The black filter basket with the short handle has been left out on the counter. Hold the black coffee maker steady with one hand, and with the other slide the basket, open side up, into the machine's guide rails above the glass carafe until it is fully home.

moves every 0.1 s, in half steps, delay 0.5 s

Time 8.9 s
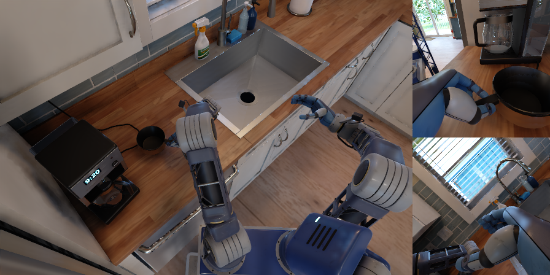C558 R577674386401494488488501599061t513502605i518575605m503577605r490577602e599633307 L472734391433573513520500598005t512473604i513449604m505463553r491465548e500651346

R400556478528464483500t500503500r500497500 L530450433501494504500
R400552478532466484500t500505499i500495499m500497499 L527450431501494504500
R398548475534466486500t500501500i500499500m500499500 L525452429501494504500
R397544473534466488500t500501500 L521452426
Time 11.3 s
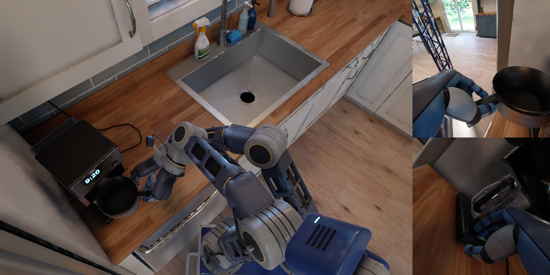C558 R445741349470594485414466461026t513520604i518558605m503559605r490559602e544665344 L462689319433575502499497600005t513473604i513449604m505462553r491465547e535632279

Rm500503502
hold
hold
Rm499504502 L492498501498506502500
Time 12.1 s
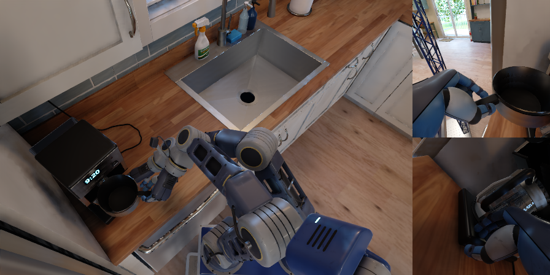C558 R442745347468594486415465461025t513520604i518558605m504557604r490559602e542667345 L462691320432573503503500600005t513473604i513449604m505462553r491465547e535632279

L448498510500532500500
Rm500506504 L446498510500532500500
L446498510500532500500
Rm499507504 L448500510500530500500
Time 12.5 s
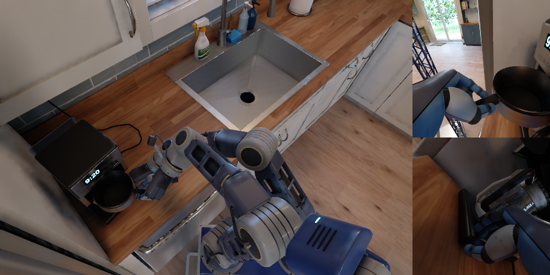C558 R442745347468594486415465461025t513520604i518559605m503557604r490559602e542667345 L455691322432573510517502598005t513473604i513449604m505462553r491465547e535632279

L450502510502528502500
L454504510502526502500
Rm499508504 L463504508500520500500
L471500505500516500500
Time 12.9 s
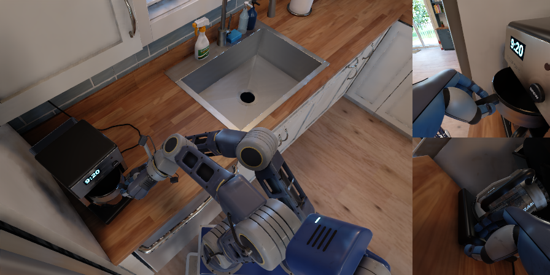C558 R442745347468594486415465461025t513520604i518559605m504557604r490559602e542667345 L444691325437573525540503591005t513473604i513449604m505462553r491465547e534632278

L475498503502514500500
L481498504502510500500
L486498502500506500500
Rm499507504
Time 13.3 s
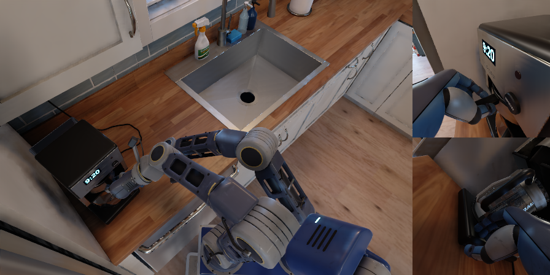C558 R442745347468594486415465461025t513520604i518559605m503558604r490559602e542667345 L434692328443573537557503582005t513473604i513449604m505462553r491465547e532632279

hold
hold
Lt503476490i504523489r500499500
Rm500507503 Lt501491497i501508497
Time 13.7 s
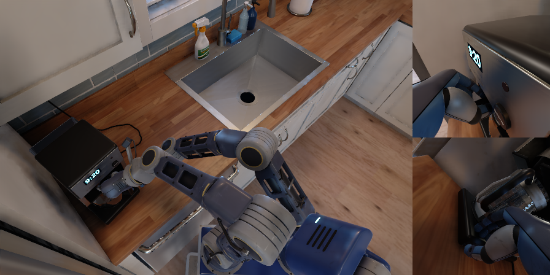C558 R442745347468594486415465461026t513520604i518559605m503559605r490559602e542667345 L430692329446573541563503578005t512473603i513449604m505462553r491465547e531632280

Lt500501500i500499500r500501500
Rm500506503 Lt500503500i499497500r500501500
Lt500505500i500496500
L498500500t501508500i500492500m500501504r500502502
Lt501507501i500491501r500501506
Rm500505503 Lt501504501i500491501m500501507r500501507
Li501493501m500500505
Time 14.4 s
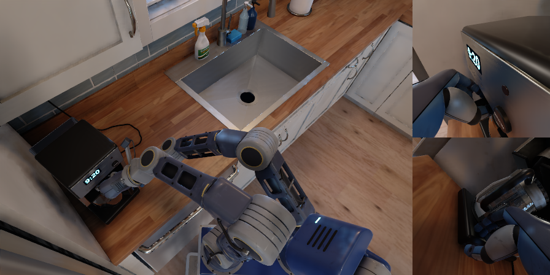C558 R442745348468594486415465461026t513520604i518559605m503560606r490559602e542667345 L430692330446573542563503577008t511475604i513447605m505462553r491465547e531632280

Rm499504502 Li501495500m500500505r500500503
Le493500489
Lm500500502
L500498498500502500500e486502484
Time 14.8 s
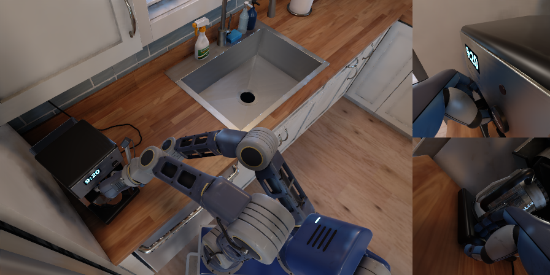C558 R442745348468594486415465461026t513520604i518559605m503560606r490559602e542667345 L429692330446573542563503578019t512482604i512439605m505464557r491466552e530632281

Li500499500e484502480
R502510496m500503502 L500496496i501500500
R506500499 L505488493i500501500e498504480
R518488504 L516476488
